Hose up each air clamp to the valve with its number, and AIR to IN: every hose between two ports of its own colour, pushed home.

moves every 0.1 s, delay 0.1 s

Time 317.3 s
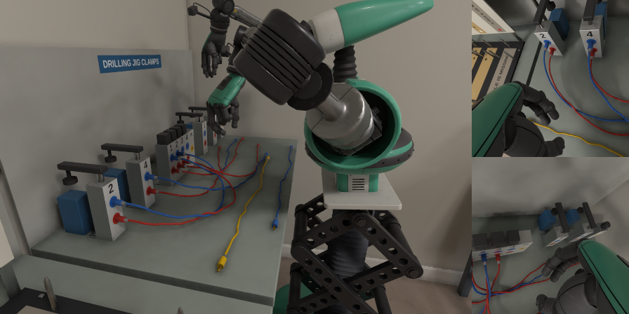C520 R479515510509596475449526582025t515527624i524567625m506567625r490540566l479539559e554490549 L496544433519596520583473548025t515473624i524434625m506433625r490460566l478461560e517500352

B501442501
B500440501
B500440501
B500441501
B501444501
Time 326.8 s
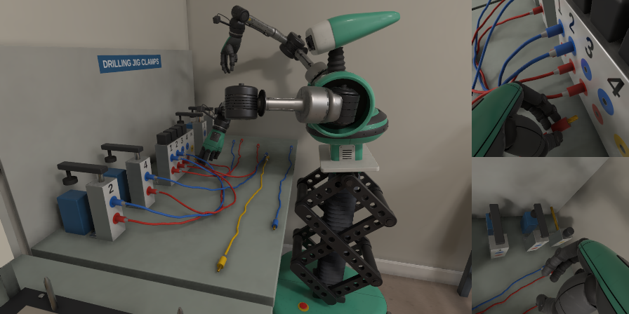C520 R492515568509596474449527582025t515527624i524567625m506567625r490540566l479539559e567490607 L465600514466590527519478596009t516464624i524439626m506442625r490457556l478458551e504532446

L488498506t502475490i497515495m500511495
L491500503t502473488i497516494m499512494
L494500501t501479492i498513496m499509496
L496499501
L496499501t502478491m500510495
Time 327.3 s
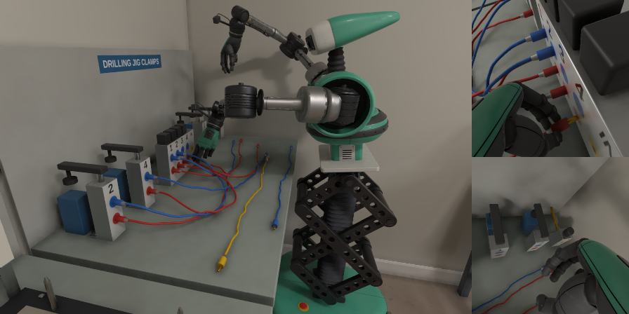C520 R492515568509596474449527582025t515527624i524567625m506567625r490540566l479539559e567490607 L460599517466590527519478596008t515464624i524440626m505442625r490457556l478458551e504532450

Lt503475490i497515494m500512494
Lt504473489i497516494m500513494
Lt504471487i497517493m500513493
hold
hold
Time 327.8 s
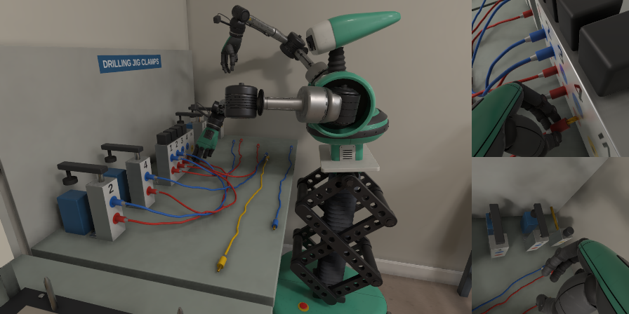C520 R493515568509596474449526582025t515527624i524567625m506567625r490540566l479539559e567490607 L460599517467590527519478596008t514464624i524440626m506442625r490457556l478458551e504532451

L500499500
L502499500
L502500500
L501502499t503474489i497515494m499512494
L499502499t502479492i497512496m499509496
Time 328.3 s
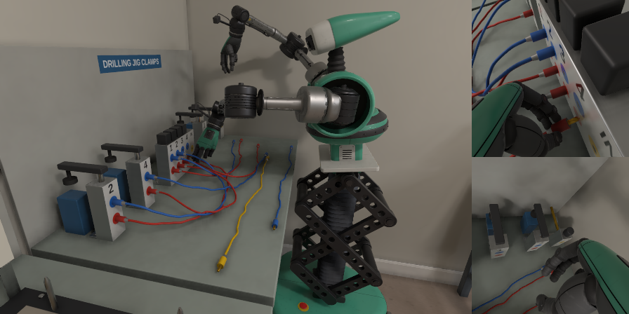C520 R492515568509596474449527582025t515527624i524567625m506567625r490540566l479539559e567490607 L460599517466590527519478596008t515464624i525440626m507442625r490457556l478458551e504532450

L498500500
L497499501
L496499501t503477491i498513495m499510495
Lt503475490i498515495m499512495
Lt504472488i497516494m499513494
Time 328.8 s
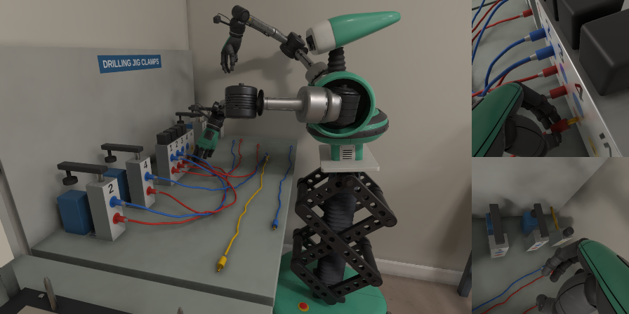C520 R493515568509596474449527582025t515527624i524567625m506567625r490540566l479539559e567490607 L460600517466590527519478596009t514464624i524440626m507442625r490457556l478458551e504532450

Lt504471487m499514493
L497499501i497517493
hold
L500499500
L505499498
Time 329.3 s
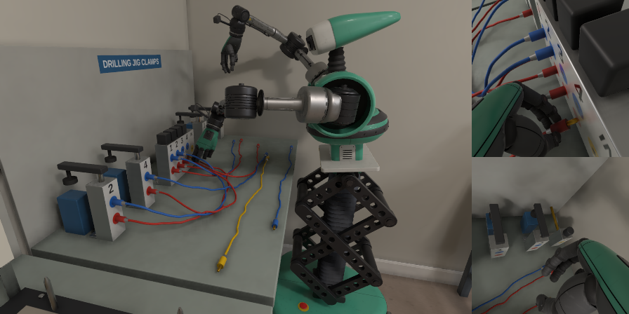C520 R493515568509596474449526582025t515527624i524567625m506567625r490540566l479539559e567490607 L460600517467590527519478596008t513464624i525441626m507442625r490457556l478458551e504532450

L515500495
L522501491499501499500t503478492i496512496m498511495
L517500493m498510495
hold
hold
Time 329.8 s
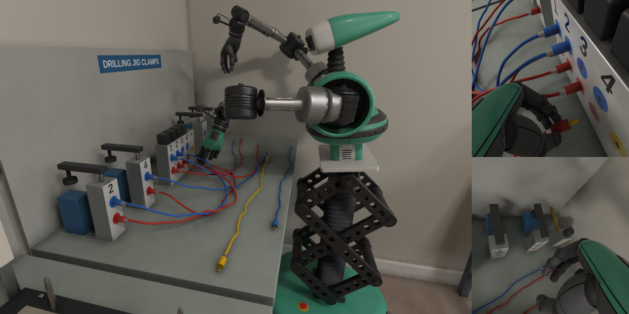C520 R492515568509596474449527582025t515527624i524567625m506567625r490540566l479539559e567490607 L466600514467590527520479596009t514465624i524441626m506442625r490457556l478458551e504532447

hold
hold
L494499501
L487499502
L485499503
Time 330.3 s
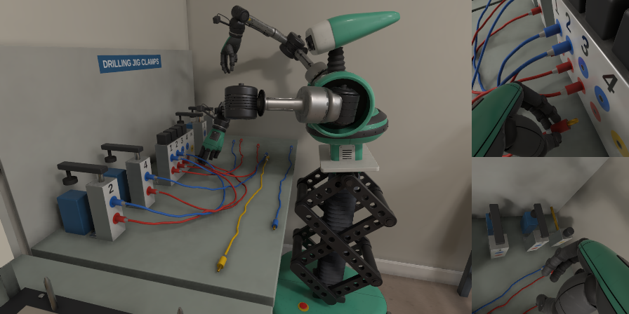C520 R492515568509596474449527582025t515527624i524567625m506567625r490540566l479539559e567490607 L465600514467591527520479596009t514465625i524441626m506442625r490457556l478458551e504532447

L487499503
L491499503
L494500502
L496500501
L497499500
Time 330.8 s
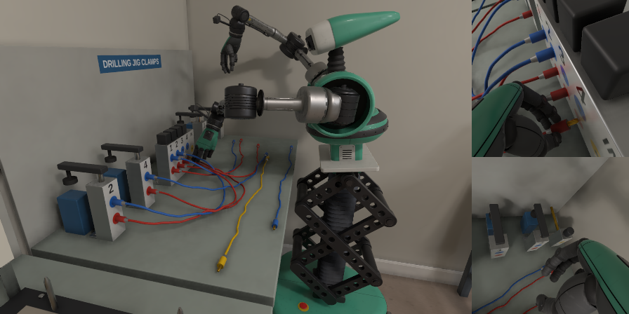C520 R492515568509596474449527582025t515527624i524567625m506567625r490540566l479539559e567490607 L460600516467591527520479596009t514465625i524441626m506442625r490457556l478458551e504532449

L498499501
hold
hold
Lt504477491i498514495m500511495
L499499500500500500500t504473489i497516494m500513494
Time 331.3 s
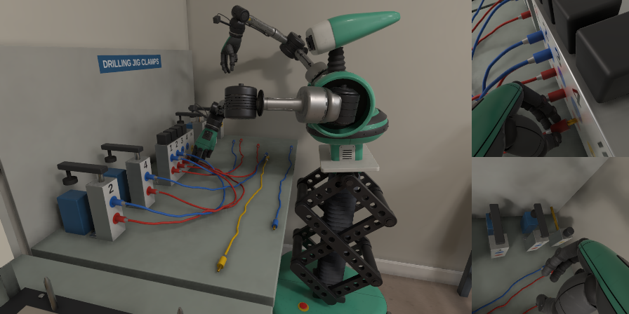C520 R492515568509596474449527582025t515527624i524567625m506567625r490540566l479539559e567490607 L459600516467591527520479596009t514465625i524440626m506442625r490457556l478458551e504532450

L497496501498500494500t505470487i497517493m499514493
L494493502497499487500
L491492503496499483500
L490493503496500484500
L493495503497500490500
